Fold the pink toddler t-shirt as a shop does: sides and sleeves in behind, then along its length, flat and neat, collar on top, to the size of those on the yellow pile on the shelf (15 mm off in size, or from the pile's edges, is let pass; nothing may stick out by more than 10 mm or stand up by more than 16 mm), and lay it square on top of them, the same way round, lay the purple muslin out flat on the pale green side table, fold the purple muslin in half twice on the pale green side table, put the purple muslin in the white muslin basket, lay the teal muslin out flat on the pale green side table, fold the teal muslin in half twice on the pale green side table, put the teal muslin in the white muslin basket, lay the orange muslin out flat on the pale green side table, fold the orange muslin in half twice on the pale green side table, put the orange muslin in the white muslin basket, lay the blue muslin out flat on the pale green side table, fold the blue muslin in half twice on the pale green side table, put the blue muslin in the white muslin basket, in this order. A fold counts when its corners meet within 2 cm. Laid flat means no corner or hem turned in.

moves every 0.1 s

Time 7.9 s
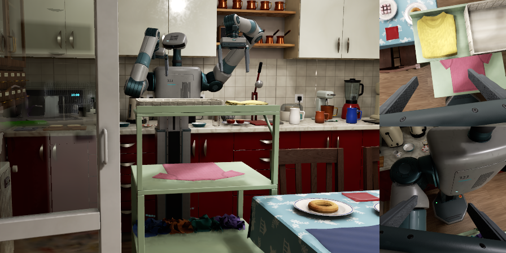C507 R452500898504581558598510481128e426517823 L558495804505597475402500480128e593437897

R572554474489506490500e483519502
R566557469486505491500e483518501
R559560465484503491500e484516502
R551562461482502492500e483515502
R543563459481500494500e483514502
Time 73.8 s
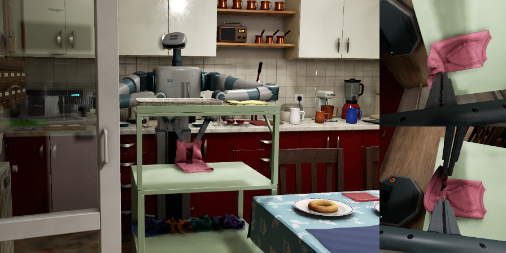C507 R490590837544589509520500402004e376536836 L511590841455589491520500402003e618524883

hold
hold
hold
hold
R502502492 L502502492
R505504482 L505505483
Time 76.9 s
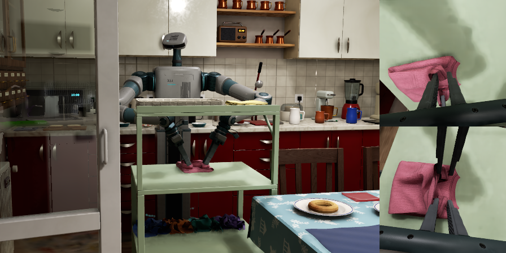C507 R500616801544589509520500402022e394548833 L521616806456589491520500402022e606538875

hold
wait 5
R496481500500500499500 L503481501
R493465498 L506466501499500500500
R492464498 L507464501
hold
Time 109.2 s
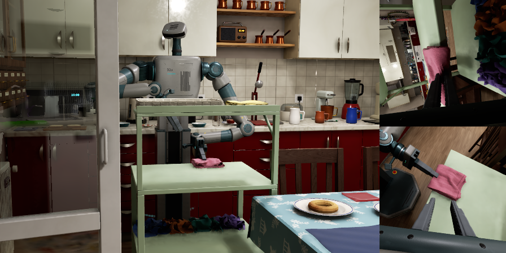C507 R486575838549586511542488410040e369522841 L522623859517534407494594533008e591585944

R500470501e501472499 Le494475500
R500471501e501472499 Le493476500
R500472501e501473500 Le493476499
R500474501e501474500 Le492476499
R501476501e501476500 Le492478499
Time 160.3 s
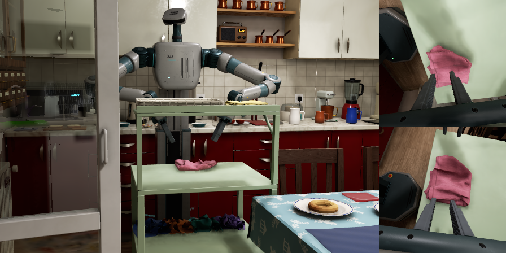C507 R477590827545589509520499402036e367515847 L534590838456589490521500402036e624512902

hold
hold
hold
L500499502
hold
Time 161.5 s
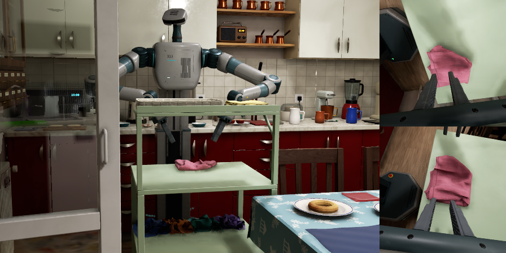C507 R478590827545589509520500402036e368514847 L533590839456589491520500402030e624512902

R529497522500499501500 L479496511
R529496523 L479496512e494502492
R522497517 L484497509
R512497510500500500500
hold
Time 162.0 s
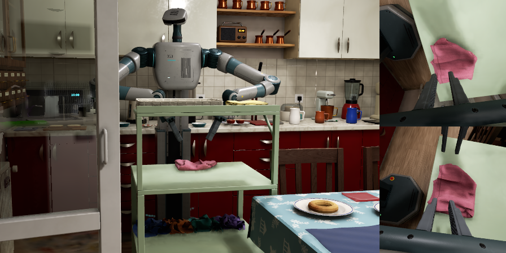C507 R488589834544589509521500402030e375517844 L527589842456589491520500402030e622513900

hold
hold
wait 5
R500500500 L499499501
L499499500
hold
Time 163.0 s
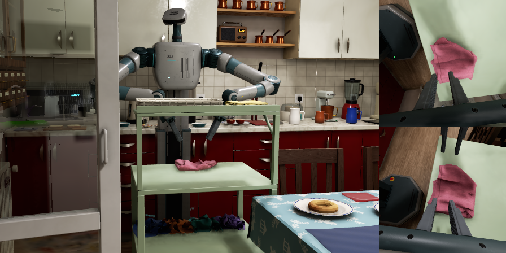C507 R488589834544589509521500402030e375517844 L527589842456589491520500402030e622513900

R499500501
hold
hold
R500501501 L500501501
R500506501e502506499 L500506501e499507499
R500514501e502514499 L500514501e499515499
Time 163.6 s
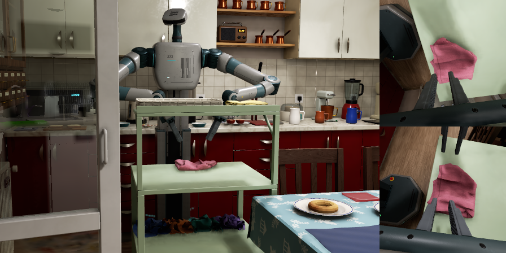C507 R488591834544589509521500402030e375517844 L527590842456589491520500402030e622514900

R500523501e501523499 L499523501e499523499
R500530501e502529500 L499530501e498529499
R500532501e502531500 L499532501e498531499
R500530501e501530500 L500530501e499530499
R500528501e501530500 L500529501e499530499
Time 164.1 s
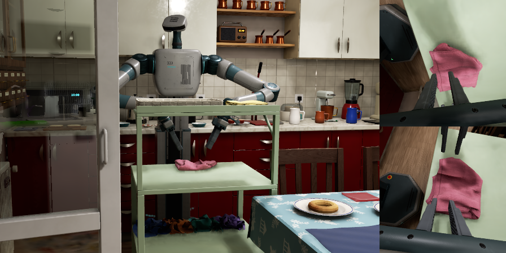C507 R488603834544589509521500402030e375528844 L527602842456589491520500402030e622524900

R500527501e501529500 L500527501e499529499
R499527501e501528500 L500528501e499529499
R499527501e501528500 L499527501e499528499
R499526501e501527499 L499526501e499527499
R500526501e501527499 L499526501e499527499
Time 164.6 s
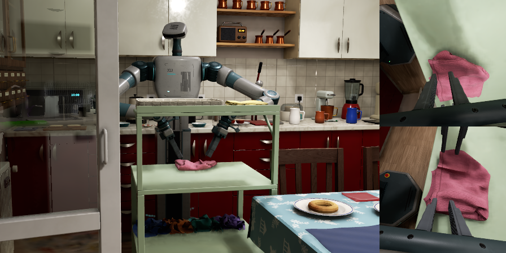C507 R487614834544589509521500402030e375539844 L526613842456589491520500402030e622536900

R500523501e501525499 L500523501e500526499
R500517501e501522498 L500517501e501522498
R500509501 L500509501
hold
hold
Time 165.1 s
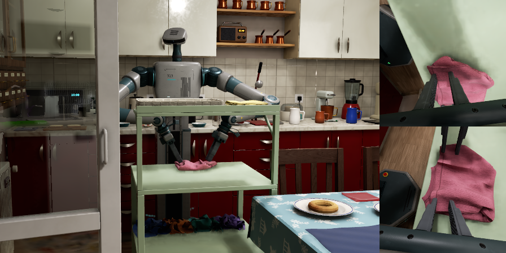C507 R488619834544589509521500402030e375547844 L527619842456589491520500402030e622543900

hold
R499502501 L500503502
R499504501 L500506502
R499504501 L500506502
hold
hold
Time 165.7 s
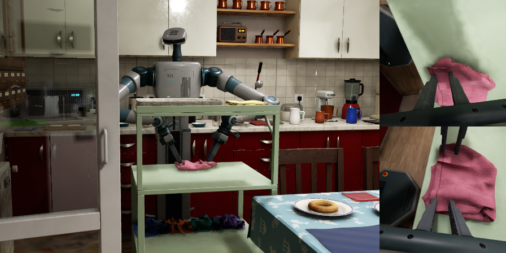C507 R487620834544589509521500402030e375547844 L527621842456589491520500402030e622544900

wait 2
R500500501 L500500501
R500501501
R500502501 L499501501
R499503501
R499503501
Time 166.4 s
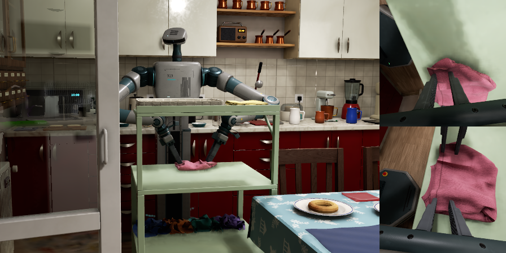C507 R487621834544589509521500402030e375548844 L527621842456589491520500402030e622544900

R499503501 L500500501
R500503501 L500500501
hold
L500500501
L500501501
hold
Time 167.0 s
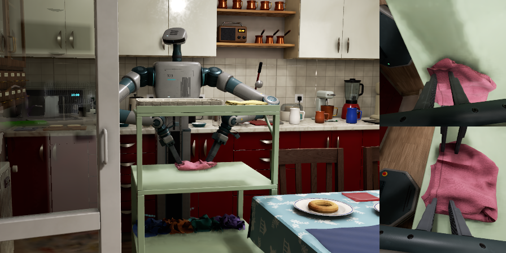C507 R487622834544589509521500402030e375548844 L527621842456589491520500402030e622544900

R500502501
hold
L499500501
hold
L499501500
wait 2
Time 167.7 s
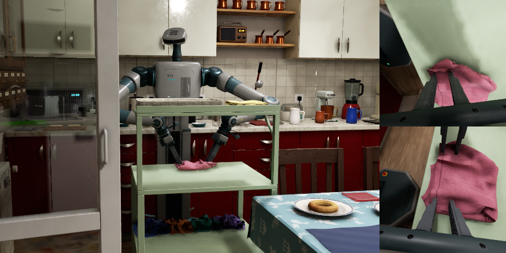C507 R487622834544589509521500402030e375548844 L527622842456589491520500402030e622545900

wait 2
R499501502500500500492 L500499501501500500492
L500500501
R500502501500500500492
R500502501 L499501501500500500492
R500501501499500500493
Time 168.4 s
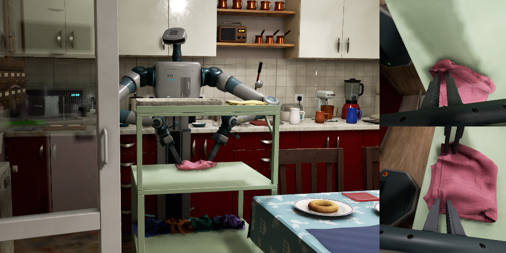C507 R487622834544589510521500402015e375548845 L527622842456589491520501402014e621545900

R500501501 L499500501500500500494
R500502501500501500497 L500500501
L500500501500500500497
R500501501500500500497
L500501501
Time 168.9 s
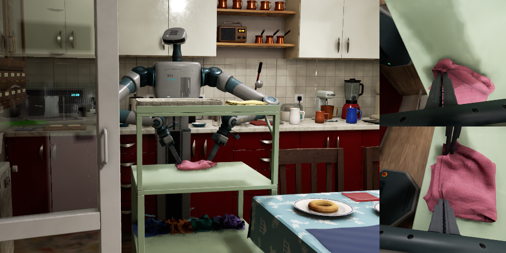C507 R487622834545589509520500402002e375548845 L527622842456589491520501402003e621545900

R500502501
L500501501500500500497
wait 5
R500501501
hold
R500502501
hold
hold
R500501501
hold
hold
R500494499 L501493499
R500486497 L502485497
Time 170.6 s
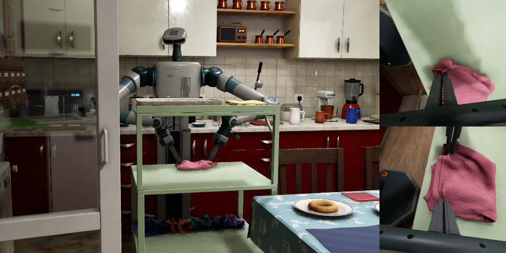C507 R487622834545589509521500402002e375548845 L527622842455589491520501402003e622545900

R500479495 L502478496499500500500
R499476495 L502474496
R499475495 L503473496
R499475494 L504473494
R500474489498501500500 L505473490498500499500
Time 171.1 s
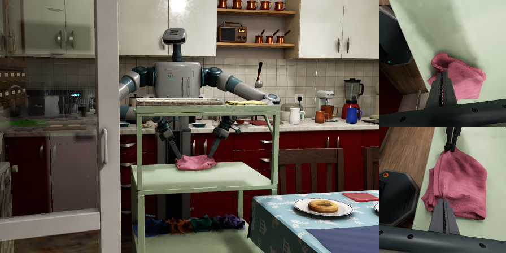C507 R487613832545589509520500402002e374544843 L528613840455589491520500402003e623541900

R500472483495501499500 L506472485495500499500
R500471480493500499500 L507471481493500498500
R500471478492500498500 L508472480492500498500
R500471478492500498500 L508471479491500498500e504483496
R501472477492500498500 L508472479491500498500e504484497
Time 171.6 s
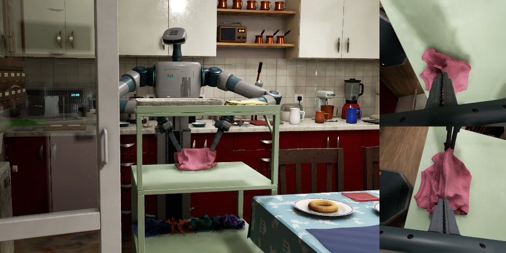C507 R487602824546589502520491402002e373538841 L531602833457589483520491402003e625535898

R502476474491500498500 L508476476491500498500
R502482471490500498500 L509482473491500498500
R503487469489500498500 L509486469490500498500
R503488467489500498500 L509488468489500498500
R504488467489500498500 L509489468489500498500
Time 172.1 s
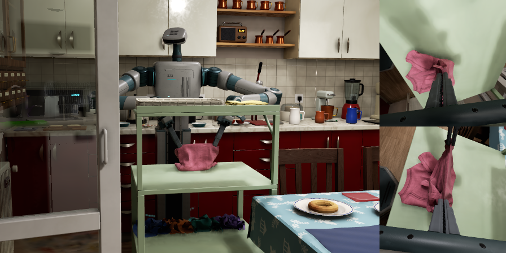C507 R488595812548587490520478404002e373535840 L534595821460587472519478404003e625531897

R503489469490500498500e504494496 L508489470490500498500
R502492478 L506492479492500499500
R501496488496500499500
hold
R500498500
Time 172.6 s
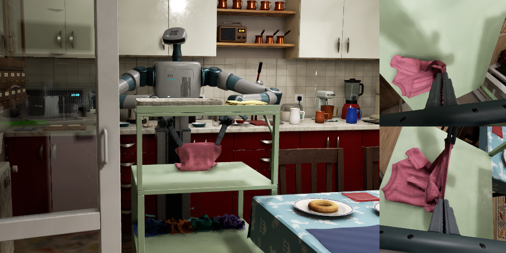C507 R489592803550585483519470407002e374533839 L537592813461584464519469407003e625531896

hold
hold
hold
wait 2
R502502490497500500500 L502502489497500499500
R504505478494500499500 L504505477495500498500
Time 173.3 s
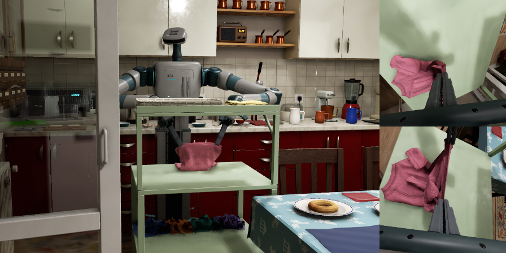C507 R489592803550585482519469407002e374533839 L537592813461584463519468407003e625532896

R506508468491500498500 L507507467492500498500e491505489
R506509463490501498500 L508508464491499498500
R506508463490501498500 L508508463491499498500
R507508464490501498500 L507508464491499498500
R507510467492500498500 L507511467492500498500
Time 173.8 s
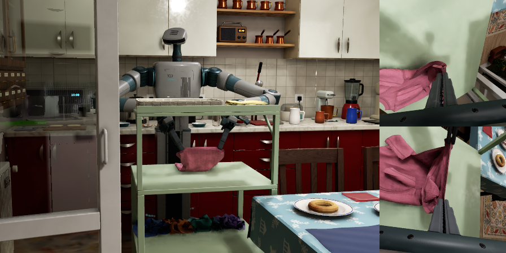C507 R492596789552581472518458411002e378537838 L540596798463581454518458411003e621534893

R506513470493500498500 L507513470493500498500
R505515472494500499500 L506516473494500498500
R505517474494500499500 L506517474494499499500e488509490
R505517475495500499500 L506517475495499499500e488508490
R504517475495500499500 L506517475495500499500
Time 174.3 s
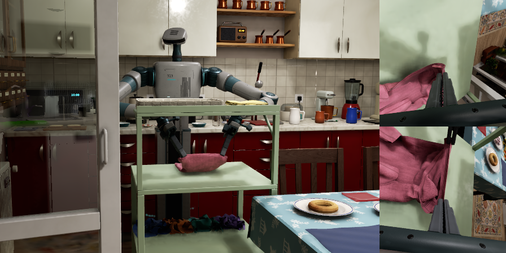C507 R495602777553577466518450415002e382541837 L542602787465578448518451415003e617538889

R504517475495501499500 L506517475495500498500
R504517475495501499500 L505517475495500499500
R504518476 L505518476
R505519477e520505495 L505519478
R504520479 L505520479
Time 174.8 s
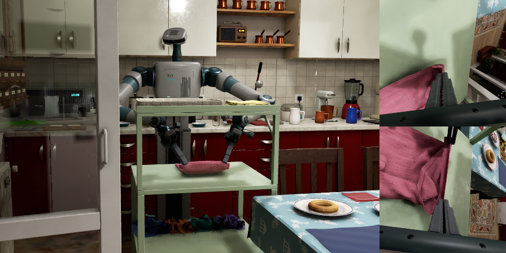C507 R497610767554575462517446417002e389544837 L544610776465575444517447417003e612542885

R504519479499500500500 L505520480
R504520480 L505520480
R503519480 L504519481499499499500
R502513486 L503513486
hold
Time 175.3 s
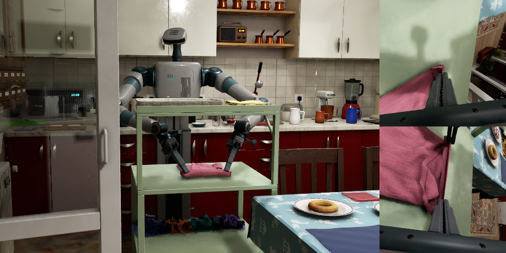C507 R498618758554575462517446418002e396546835 L546618768465575444517446417003e605546881

R500501498
L500499501
hold
hold
R500499501500500500522 L500499501500500500521
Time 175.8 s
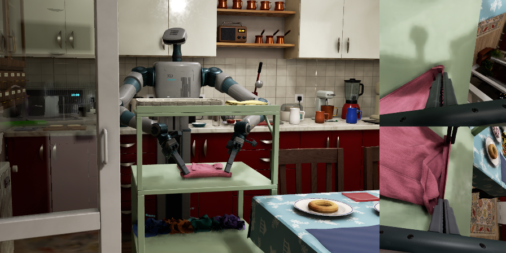C507 R498619757554575461517445418002e397547835 L546619767466575443517446418003e604546881

hold
hold
hold
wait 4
R494489505499500500500 L503489506499501500500e506493502
R489478508498500500500 L506478511498501500500
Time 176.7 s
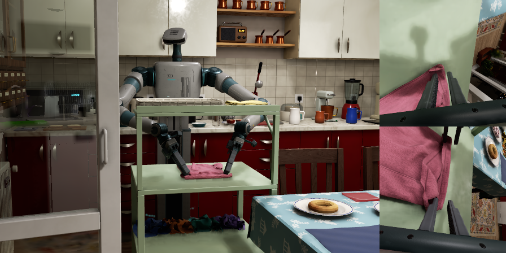C507 R498618757554575461517445418024e397546835 L547619767466575443517446418024e605546881

R485469510497500499500 L509469514497501499500
R484467514 L508466519
R481469526503500500500 L504468530503500501500
R478471540510500502500 L500471544509500502500e524480516
R477472552515499503500 L495472555514500504500e524477515
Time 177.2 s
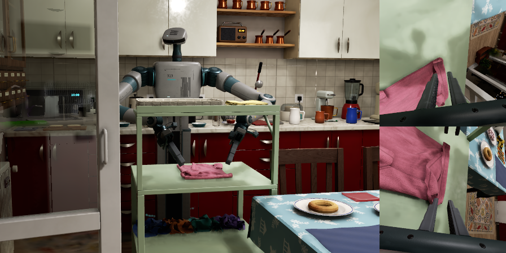C507 R491607765554575462516446417024e384541837 L549607776465575444517446417024e614540887

R476473557517499504500 L493472561517500504500
R475474559518499504500 L492473563518501504500
R475474559518499504500 L492474563519501504500
R475473559519499504500 L493474562519501504500
R476475557518500504500 L493475559518501503500e514480511
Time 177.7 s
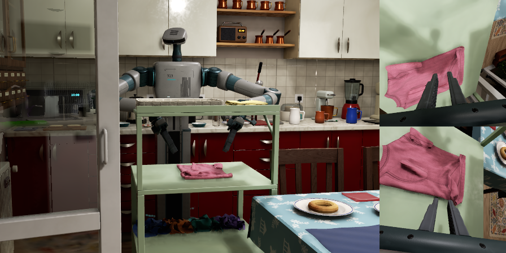C507 R482596787550584481519467407024e372532839 L547596800461584463519468407024e623531894

R483481541513500503500 L495481544513501503500
R490489524 L497489526
hold
R499499503502499500500
L499499501501500500500
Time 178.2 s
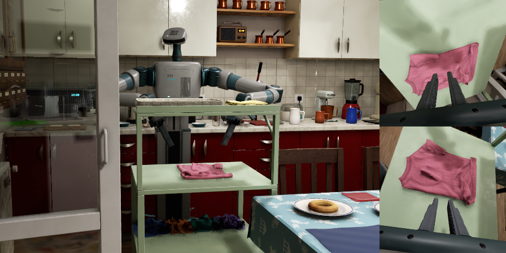C507 R477592797548587490519479404024e368529841 L546592811459587472520479404024e626527897

hold
hold
hold
hold
R509512509504500501492 L486513504504500501492
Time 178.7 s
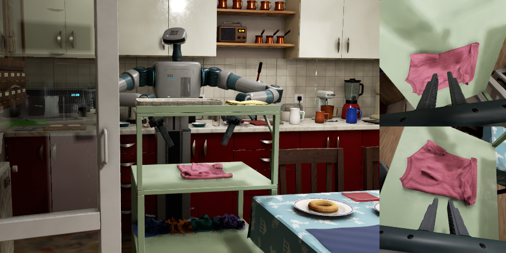C507 R477592797548587491520479404024e368529841 L546591811459587473520479404024e626527896

R518526517507500502500e521512492 L472527508507500501500
R526538525511500502500e529518490 L460539511511500502492
R528542526512500502493 L456543512512500502493
R529543528512500502500 L455543512512500502495
R528542527511500502497 L457542513511500502497
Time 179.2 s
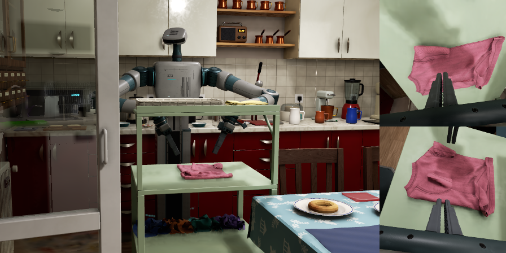C507 R486605805546589503520493402009e378535838 L532605815457589485520493402004e617535888

R522536522508500502500 L467537511508500502497
R515531515 L479532508
R510526509 L488527505e488514495
R508523507 L492524504
R505516505 L495517503
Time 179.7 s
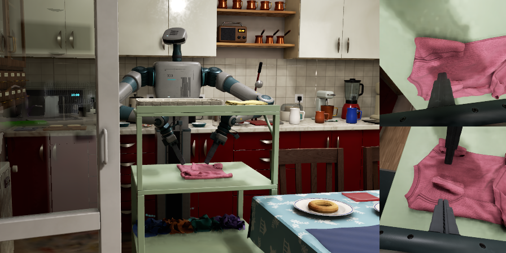C507 R493618811544589510520500402001e386543837 L523619817455589491520500402000e610542884

L497509502
hold
hold
hold
R500500501
L500500501
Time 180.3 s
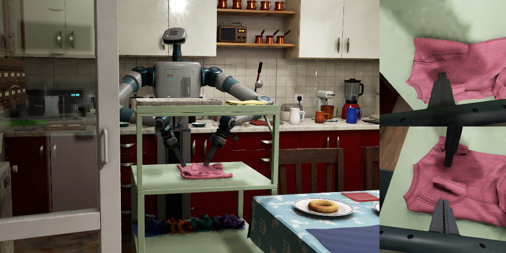C507 R494621812544589509520500402001e386544837 L522621818455589491520500402000e610544884

R500501501
R500502501
R500502501
R499502501
R499502501
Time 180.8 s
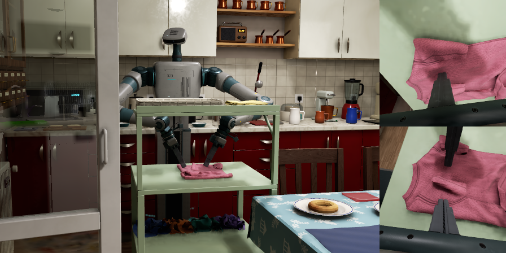C507 R494622812544589509520500402001e387545838 L522622818455589491520500402000e610544884

R499502501500500500497 L500500501
R500502501
R500502501
R500502501
R500502501
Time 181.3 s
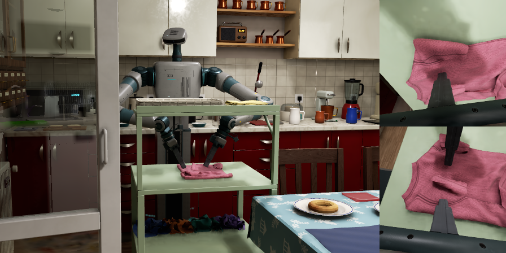C507 R494623812544589509520500402000e387545838 L522622818455589491520500402000e610544884

L499500501
hold
hold
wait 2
R499501504 L500499504
R498501509 L498499509
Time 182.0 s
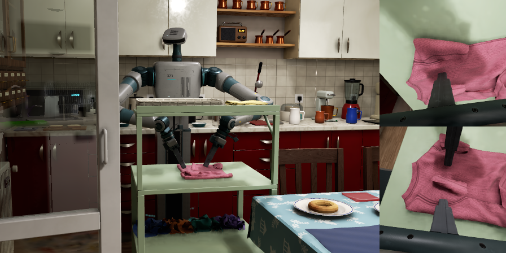C507 R494623812544589509520500402000e387546838 L522622818455589491520500402000e609544884

R497501515 L497500514
R496501519 L496500518
R495501521 L496500519
R495501521 L496500520
R495502520 L496500519
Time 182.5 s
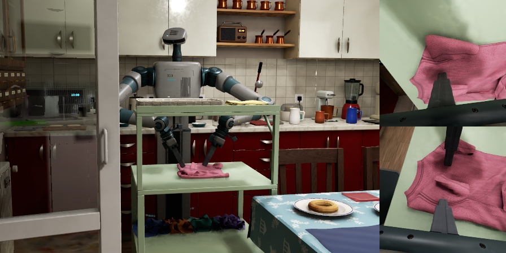C507 R492623819545589509520500402000e384546839 L521622825455589491520500402000e612545887

R496502520 L496500519500499500500
R496502520 L496500519
R496501521500500500500 L496500519
R495502521 L496500519
R495502521 L496500519
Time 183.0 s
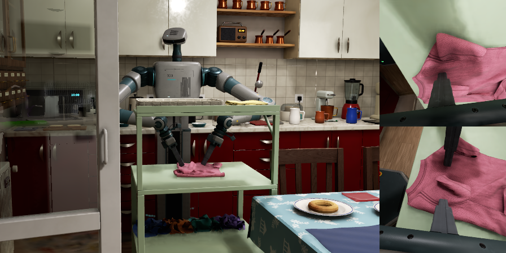C507 R491623826545589508520499402000e380547841 L519623832456589490521500402000e614546891

R495502521 L496500520
R495502521 L495500520
R496502518 L496500516
hold
R498502507 L499499505
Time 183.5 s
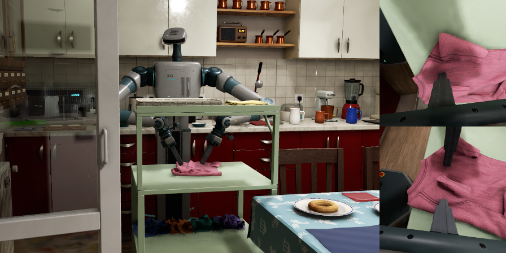C507 R490623832545589508520499402000e377548843 L518623838456589490521500402000e615547893

R499502504
hold
hold
R499492501 L501489499
R500482499501500501500 L502479497
R500472497 L504471495500501499500
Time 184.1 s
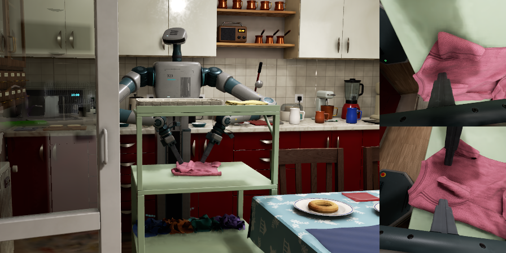C507 R490620832545589509520500402000e377547843 L518619838456589490521500402000e616546893

R502469494500500501500 L505470493499501499500
R509477485495500499500 L507478483494501498500
R518487473489500498500 L509487471489500498500e501491496
R525495465484500497500 L512495462485500497500
R528499461482500497500 L513498458483500497500
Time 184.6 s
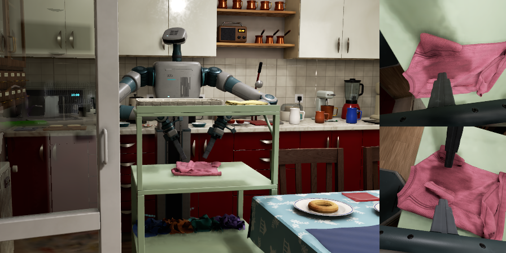C507 R495614823546589499520489403000e380544840 L522613828458589481520488403000e617541892

R529499460481500496500 L514499457481500496500
R528501461482500496500 L513500457482500496500
R524507467487500497500 L511507463487500497500
R519514475e520508496 L508515470
R515520480 L506522475e490508492
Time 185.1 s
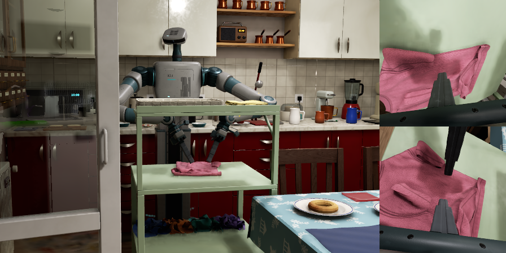C507 R505617809549586483520471407000e389547838 L526616812461585465519470406000e616544892

R512522482 L505523477498499500500e489507491
R509516481497501499500 L505516478497500499500
R506508480495501499500 L505508479495500499500
R503502479494500498500 L505502480494500499500
R502499478494500499500 L505500480494500499500
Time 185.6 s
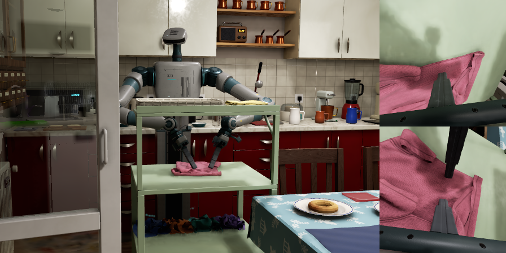C507 R508622801550584479519466408000e394550838 L529621803462584461518465408000e613546889

R502499478494500498500 L505499480494500499500
R502498478493500499500 L505499480494500499500
R502499478493500499500 L506499480493500498500
R502498478493500499500 L506499480493499498500
R502499478494500498500 L505499480493499498500
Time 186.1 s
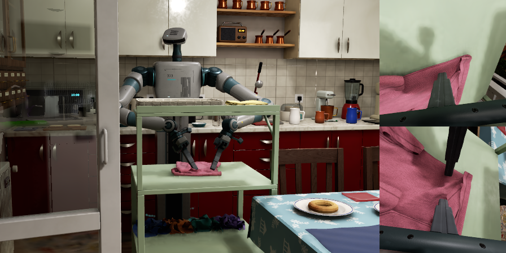C507 R509622791551581472519458411000e395550837 L531621795464581454518457411000e611547888

R502498478494500498500 L505499480494499499500
R502499477494500498500 L505499480494500499500e494500494
R502499477494500499500 L505498479494500499500
R501499478 L506498479495500499500
R501499478497501500500 L506499479
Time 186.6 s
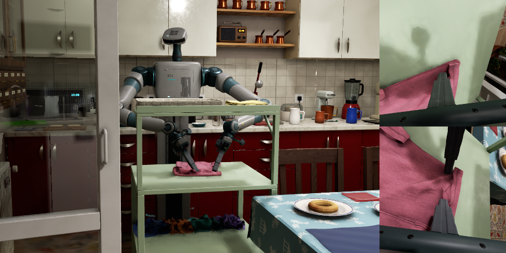C507 R510622782553578467518451415000e397550837 L533621786465578448517451415000e609548886

R501498478 L507499479
R501499478 L507498479
R501499478 L506498480
R501499478 L506498480
R500499478e514492493 L506498479e488494485
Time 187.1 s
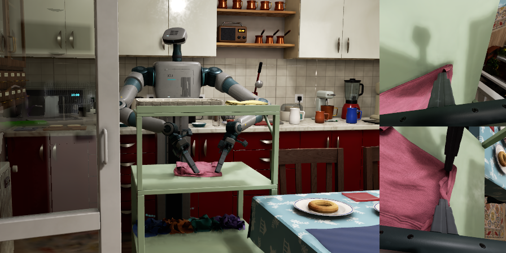C507 R511622773553578466518451415000e402549835 L536621778465577447517450415000e606547882

R501499478 L506499479
R501498478 L506499479
R501499478 L507499479
R501499479 L506498479
R500497482 L505496483
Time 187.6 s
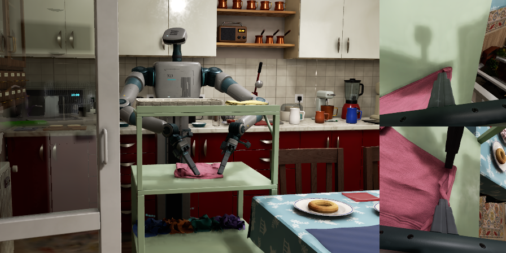C507 R511622764553578466518451415000e407546833 L538621769465577447517450415000e601545877

R492487496 L505486500
R483476514 L504475519
R477466529 L503465534e531483518
R474462536 L502461542e534481521
R474462537 L502460543
